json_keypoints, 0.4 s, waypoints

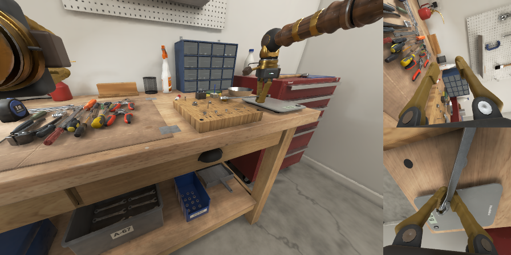R 552 -518 39, -2 -3 -100, 89 -46 -1, 1. L 482 81 183, 100 5 0, 0 0 100, 36. Camera 173 -36 172, 82 -36 -45, -40 -92 1
{"right": {"points": [554.4, -515.2, 158.8, 542.4, -513.5, 38.9, 561.0, -523.1, 38.8]}, "left": {"points": [362.1, 74.7, 182.9, 481.9, 81.3, 210.7, 481.9, 81.2, 154.7]}}

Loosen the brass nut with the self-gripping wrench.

{"right": {"points": [563.6, -522.1, 158.0, 551.8, -521.5, 38.2, 570.4, -528.9, 38.0]}, "left": {"points": [361.5, 73.9, 183.2, 481.4, 80.4, 211.1, 481.3, 80.5, 155.1]}}
